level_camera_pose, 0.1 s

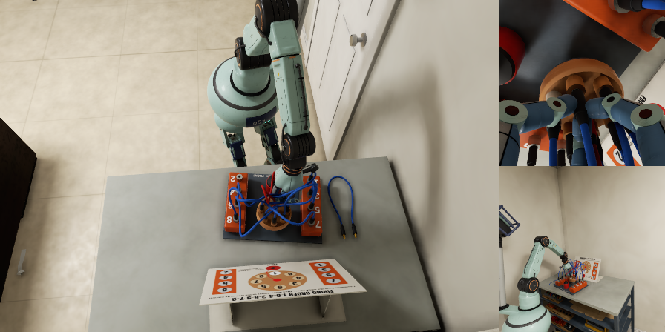R 108 1081 483, -9 97 -21, -6 -22 -97, 7, tips 0 -14 144, 8 7 142, -8 5 142. Base. Camera 1213, 0 87 49, 100 0 0
R527770371491597479494478403007t500500500i500500500m500500500 B500500500

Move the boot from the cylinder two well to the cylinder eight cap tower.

R527774370491598480494479402035t500531477i466478464m534480464
